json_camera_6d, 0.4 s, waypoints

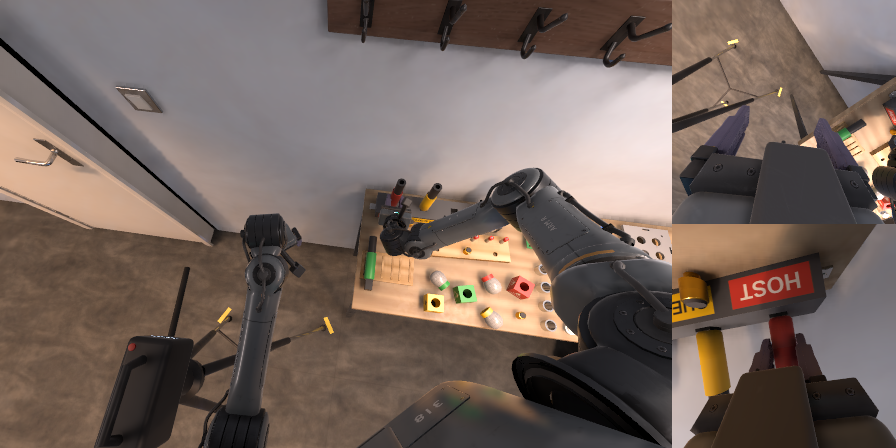R 201 -82 969, 16 -62 77, -98 -17 7, 34. L -150 71 752, -6 26 96, 85 -49 19, 94. Base. Camera 967, 0 -36 -93
{"right": {"position": [0.201, -0.082, 0.969], "rotation": [-0.091, 0.764, 0.639, -0.982, -0.175, 0.068], "gripper": 0.034}, "left": {"position": [-0.150, 0.071, 0.752], "rotation": [-0.523, -0.830, 0.193, 0.850, -0.491, 0.190], "gripper": 0.094}, "base": [0.000, 0.000, 0.000]}

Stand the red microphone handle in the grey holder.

{"right": {"position": [0.201, -0.079, 0.967], "rotation": [-0.091, 0.765, 0.637, -0.982, -0.174, 0.069], "gripper": 0.049}, "left": {"position": [-0.149, 0.071, 0.752], "rotation": [-0.523, -0.830, 0.193, 0.850, -0.491, 0.190], "gripper": 0.094}, "base": [0.000, 0.000, 0.000]}
